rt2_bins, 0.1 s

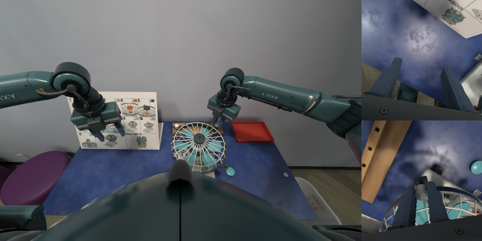R 453 -164 982, 0 0 -100, -72 -69 0, 17. L 354 240 1039, -1 0 -100, 33 -95 -1, 57. Base. Head 0 48. Camera 108 0 1388, 67 0 -74, 0 -100 0

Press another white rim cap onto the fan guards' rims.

0 128 128 126 128 128 128 255 128 128 128 128 128 128 122 128 128 128 128 128
